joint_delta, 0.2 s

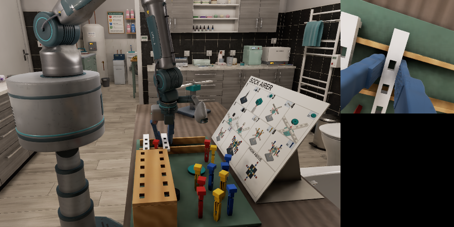R joints 51 55 113 29 18 32, 344 -326 36, 6 16 -98, 93 -36 0, 21. Torso joints 337. Base. Camera -20 -1060 413, 43 85 -31, 89 -46 -1

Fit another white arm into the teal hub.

R500488505490506510479
